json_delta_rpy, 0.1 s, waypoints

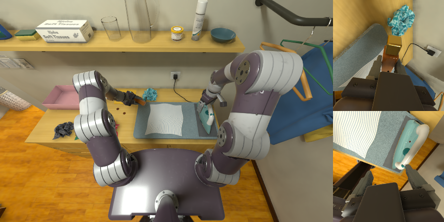R 409 -240 1155, 0 -1 -100, 57 -82 0, 94. L 549 218 1032, 38 -52 -76, 59 -50 64, 38. Base. Head 0 57. Camera 13 1 1722, 54 0 -84, 0 -100 0

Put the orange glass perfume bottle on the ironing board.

{"right": {"position": {"x": 11.4, "y": 2.9, "z": -6.3}, "rotation": {"roll": 0.2, "pitch": -0.2, "yaw": 3.8}}, "left": {"position": {"x": -7.6, "y": -31.6, "z": -7.5}, "rotation": {"roll": -1.9, "pitch": 7.2, "yaw": 3.3}, "grip": 0.00}, "base": {"forward": 0.3, "left": -0.7, "turn_left": 0.0}, "head": {"pan": 0.1, "tilt": -0.2}}
